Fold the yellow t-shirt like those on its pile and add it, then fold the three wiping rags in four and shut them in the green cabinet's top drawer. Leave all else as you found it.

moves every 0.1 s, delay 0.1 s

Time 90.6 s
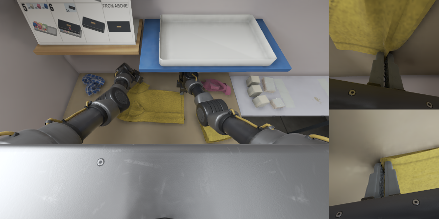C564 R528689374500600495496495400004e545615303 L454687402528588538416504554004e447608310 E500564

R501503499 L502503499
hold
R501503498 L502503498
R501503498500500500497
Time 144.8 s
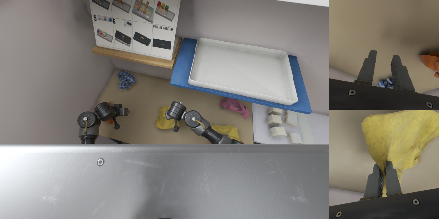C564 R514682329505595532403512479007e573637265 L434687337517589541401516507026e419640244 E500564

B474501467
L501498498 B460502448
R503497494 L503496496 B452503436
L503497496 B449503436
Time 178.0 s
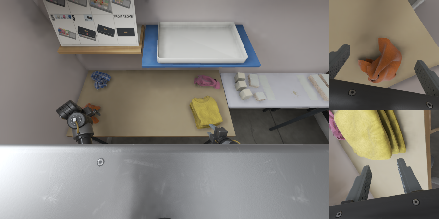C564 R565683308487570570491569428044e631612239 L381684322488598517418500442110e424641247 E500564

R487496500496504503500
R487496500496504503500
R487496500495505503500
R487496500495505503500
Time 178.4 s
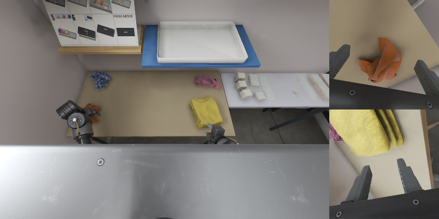C564 R561681307488573567485565426044e629614239 L381684322488598517418500442110e424641246 E500564

R486497501495505503500
R482499503495504503500
R476502504494505502500
R473503506493505502500
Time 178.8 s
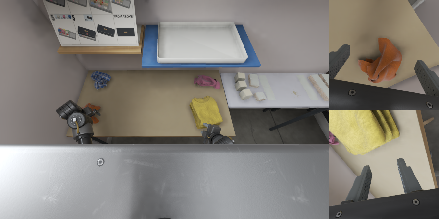C564 R555681308489577563478560423044e625618241 L381684322488598517418500442110e424641247 E500564

R471504506492505502500
R472503507492505502500
R471504506493505501500
R471504506493505501500e469517515
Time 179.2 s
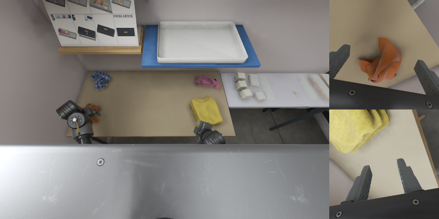C564 R543682311491583555470550419044e612628245 L381684322488598517418500442110e424641246 E500564

R471504505493505502500e470515515
R472503506493505502500
R472504506492505502500
R472503506492504501500
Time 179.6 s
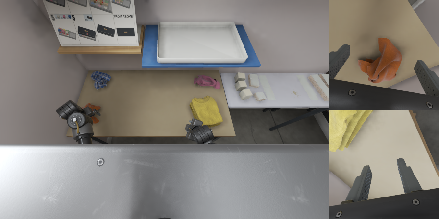C564 R534683312492587548465543417044e603632249 L381684322488598517418500442110e424641246 E500564

R472503505492505502500
R472503505493505502500
R473503505493505502500
R482502504
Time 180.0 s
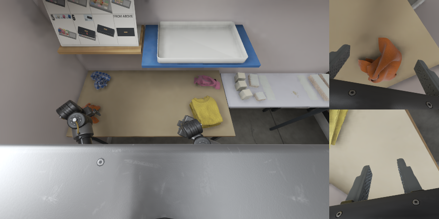C564 R522685315493592539458533415044e587637252 L381684322488598517418500442110e424641247 E500564

R491501502
hold
hold
hold
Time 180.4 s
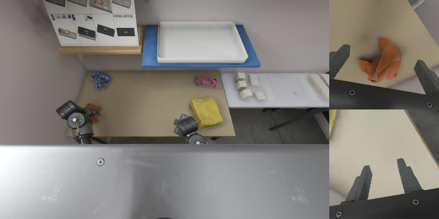C564 R520685315493592537457531415044e584638253 L381684322488598517418500442110e424641246 E500564

L498509504497507500460
L496519507494514499460
L496525510492519498460
L496525511492519498460
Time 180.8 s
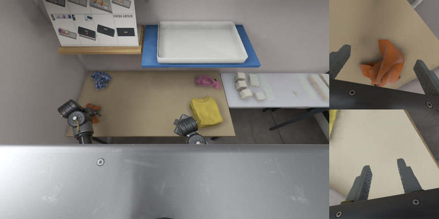C564 R520685315493592538457531415044e584638253 L380689324490599514412498452101e424640249 E500564

L496525510492519499460
L495525509492519499460
L495524509492519498471
L495523510492518498500
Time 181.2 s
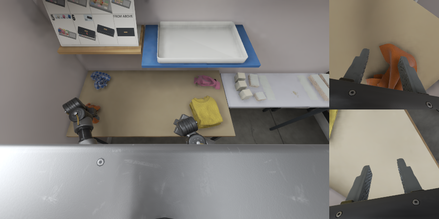C564 R520685315493592538457531415044e584638253 L378698327495600505403496475043e422639258 E500564

L496520506495512499500
L498517502
L498513500
L499512500
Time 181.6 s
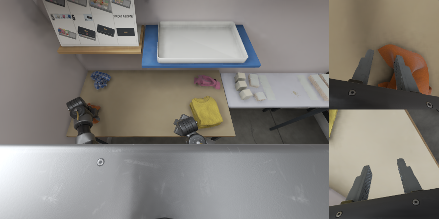C564 R520685315493592537457531415044e585638253 L377706329497600499401497489036e418637264 E500564

L499512500
L498513500e502498506
L499511500
L500508500
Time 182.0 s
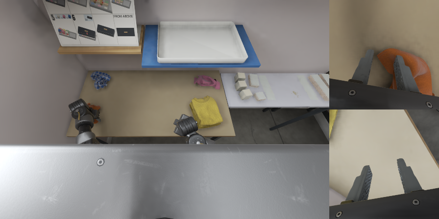C564 R520685315493592537457531415044e584638253 L376711329497600500401497489036e418636266 E500564

L500507500
L500506500
L499504500
hold
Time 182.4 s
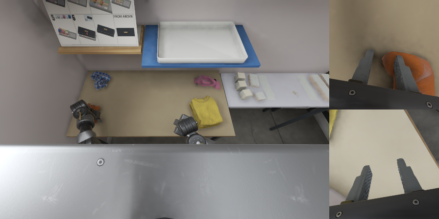C564 R520685315493592538457531415044e584638253 L376713330497600500401497489035e418636267 E500564

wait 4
L499501499500500500497
hold
hold
L498501500
L498501500499500500497
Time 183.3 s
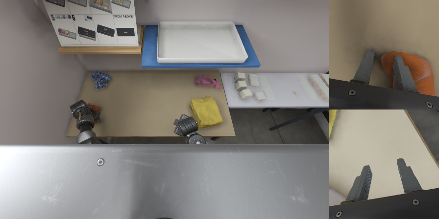C564 R520685315493592537457531415044e584638253 L376713330496600500401496489032e418636267 E500564

hold
L499501499500500500497
L498501499
L499501499500500500497
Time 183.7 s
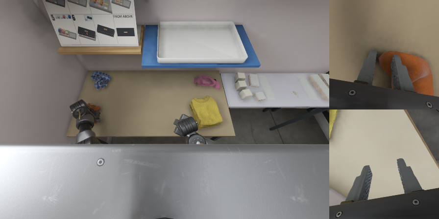C564 R520685315493592538457531415044e584638253 L375713330496600500401496489026e417636267 E500564

L498501499
L499501500500500500497
L498501500
L499501500500500499497
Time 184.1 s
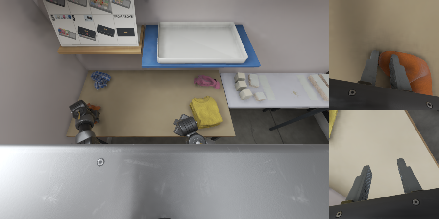C564 R520685315493592538457531415044e584638253 L375713329496600500401496489020e417636267 E500564

hold
L499502499500500500497
L498502499
L499502499500500500497
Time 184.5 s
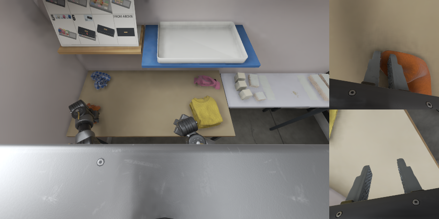C564 R520685315493592538457531415044e584638253 L374713330496600500401496489014e417635268 E500564

L498502499
L499502500500500499497
L498502500
L499502500499500500497
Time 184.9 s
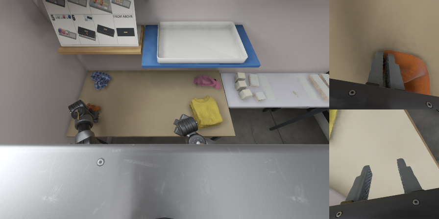C564 R520685315493592538457531415044e584638253 L373713329496600500401496489006e416635268 E500564

hold
L499502499
hold
hold
L499502500500500500508
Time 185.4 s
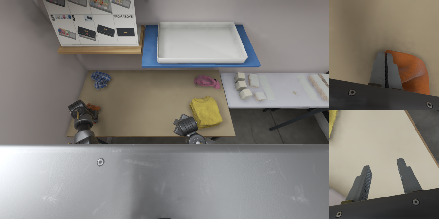C564 R520685315493592538457531415044e584638253 L373713329496600499401496489002e416635268 E500564

hold
hold
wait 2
L499502499500500500490
hold
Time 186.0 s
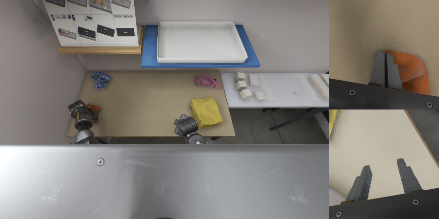C564 R520685315493592538457531415044e584638253 L373713329496600499401496489002e416635268 E500564

hold
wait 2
L499502500
Le494500496
Le490500493
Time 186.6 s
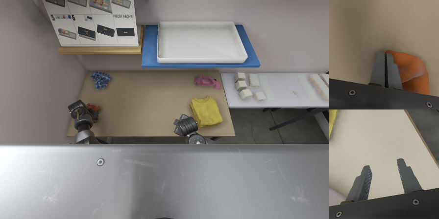C564 R520685315493592538457531415044e584638253 L373713329496600499401496489002e415635268 E500564

Le487500492
Le488499493
L500500500501500499500
L501495500502500499500
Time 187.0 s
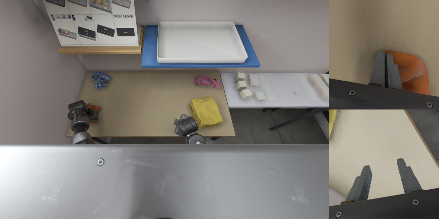C564 R520685315493592538457531415044e584638253 L373713330496600499401496490002e412635265 E500564

L503490500503500498500
L504486500504500499500
L505485500504500499500
L505486500504500499500
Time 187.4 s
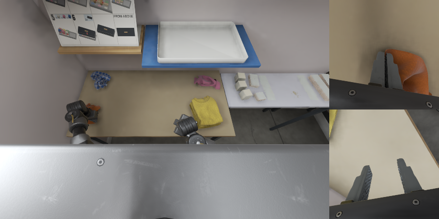C564 R520685315493592537457531415044e585638253 L374710329498600503401498489002e414636263 E500564

L506484501505502499500
L508479501508505500500
L512473500510507501500
L513470499511509501500
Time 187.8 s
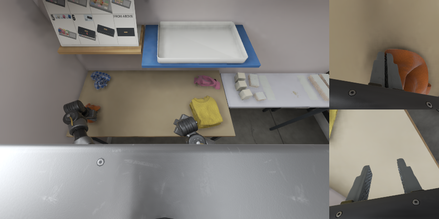C564 R520685315493592537457531415044e585638253 L376704330499599510400499492002e419638260 E500564

L514469500512509502500
L514470500512509502500
L514471500512509502500
L513471501512509502500
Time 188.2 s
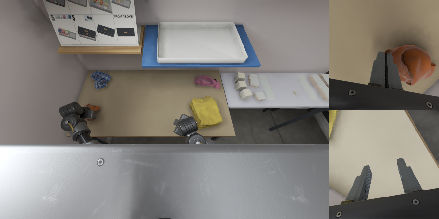C564 R520685315493592538457531415044e584638253 L381692330498597525400497503002e432640257 E500564

L511476500510508501500
L507485500
hold
hold
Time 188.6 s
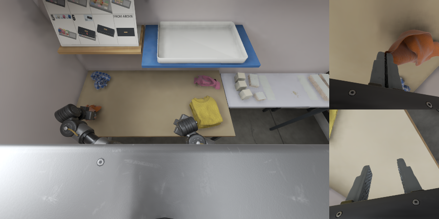C564 R519685315493592537457531415044e584638253 L385683330500593537401495512002e446637264 E500564

hold
hold
hold
hold
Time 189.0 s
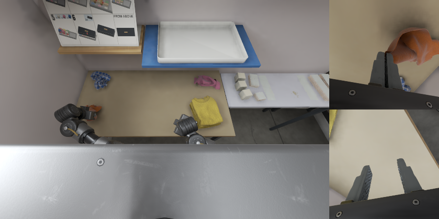C564 R520685315493592538457531415044e585638253 L386683330500593537401495512002e446637264 E500564

hold
hold
hold
hold
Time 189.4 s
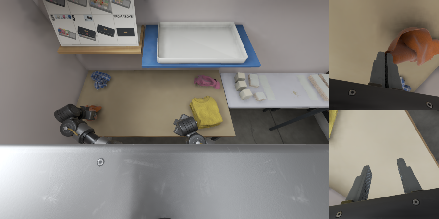C564 R520685315493592537457531415044e584638253 L385683330500593537401495512002e446637264 E500564

Le496501500
Le492501500
Le489501501
Le489501503
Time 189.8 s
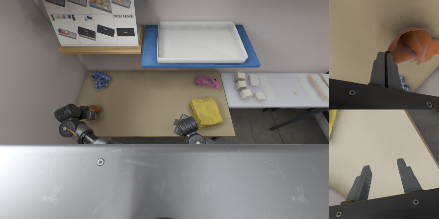C564 R520685315493592537457531415044e584638253 L385683330500593537401495512002e444637263 E500564

Le488501503
L500500500500501500500e486501502
Le484501501
Le483502500
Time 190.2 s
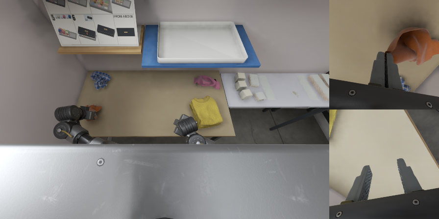C564 R520685315493592537457531415044e584638253 L385683330499593537401494512002e438638264 E500564

hold
hold
hold
L501500500
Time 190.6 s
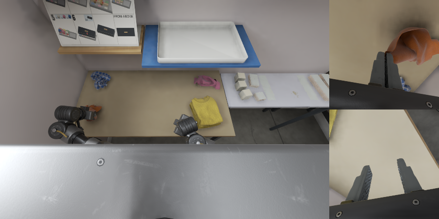C564 R520685315493592538457531415044e585638253 L385683330500593537401495513002e436638264 E500564

hold
hold
L499499501
L499496506502502502500
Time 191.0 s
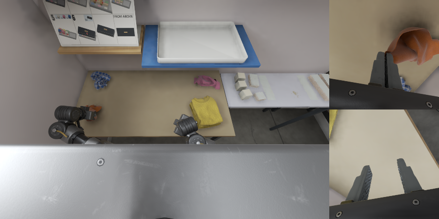C564 R520685315493592538457531415044e584638253 L385683329500593537401495513002e436638264 E500564

L498489515505505504500
L498481525508509507500e486501498
L500473535511513508500e482501499
L506467540515517510500e477502493
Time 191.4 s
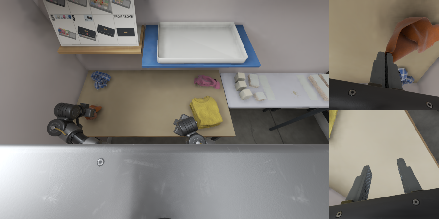C564 R520685315493592538457531415044e584638253 L385678336497590543403488519002e433638263 E500564

L514463543519520511500e477502486
L525458543524524512500e476504478
L537453541528527512500e477504473
L548452534531528510500e480503470
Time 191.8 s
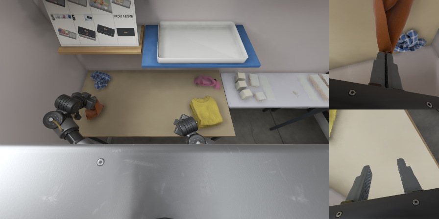C564 R520685315493592537457531415044e584638253 L391664352499576565414467538002e425639259 E500564

L557453527532529507500e482502469
L562456517532528504500e484501470
L566458507531528501500e485500472
L567461497529527499500e485499474
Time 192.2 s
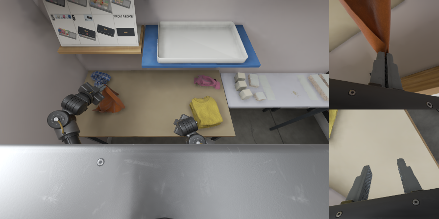C564 R520685315493592537457531415044e584638253 L415646361525543587436440548002e416640246 E500564

L568464488527526497500e484498476
L567467480524525495500e483497478
L563470473521523494500e484497481
L557473470518521493500e485496483
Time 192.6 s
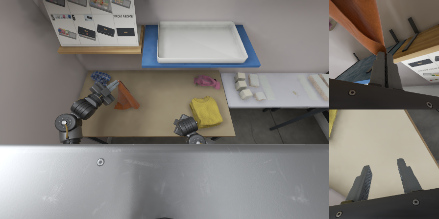C564 R520685315493592537457531415044e584638253 L440633355554514583448428546002e411639238 E500564

L547478470514518494500e487496486
L537483474511514495500e489496490
L523489481507509497500e492498493
L512494490504505498500e495499496
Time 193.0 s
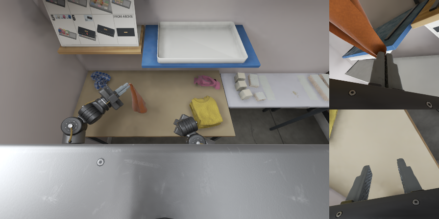C564 R520685315493592538457531415044e584638253 L453627347568499573451425544002e407638235 E500564

hold
hold
hold
hold
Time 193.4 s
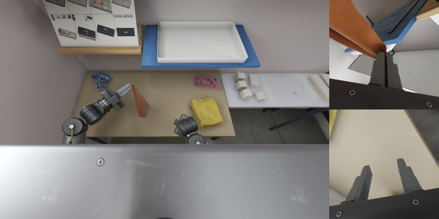C564 R520685315493592537457531415044e584638253 L455626345570496571452424544002e406637234 E500564

hold
hold
L500500500
hold
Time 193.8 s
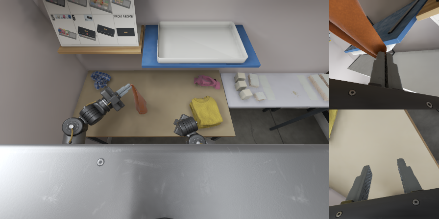C564 R520685315493592537457531415044e584638253 L455626345570497571452424544002e406637234 E500564

hold
hold
hold
hold
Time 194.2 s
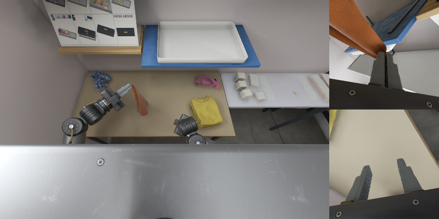C564 R520685315493592537457531415044e584638253 L455626345570497571452424544002e406637234 E500564

hold
hold
hold
hold
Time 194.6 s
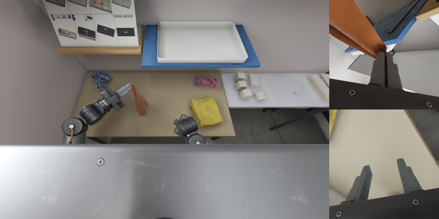C564 R520685315493592537457531415044e584638253 L455626345570497571452424544002e406637234 E500564

hold
hold
hold
hold
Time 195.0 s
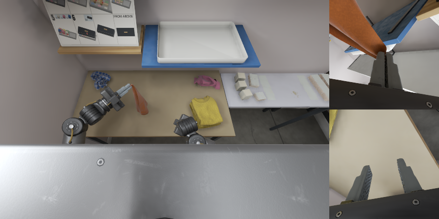C564 R520685315493592537457531415044e584638253 L455626345570497571452424544002e406637234 E500564

hold
hold
Re507498502
Re511497503
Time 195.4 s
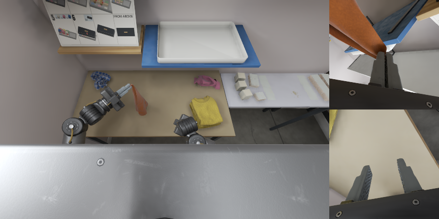C564 R520685315493592537457531415044e585638253 L455626345570497571452424544002e406637234 E500564

hold
Re508498501
hold
R498499500500500502540e504500494
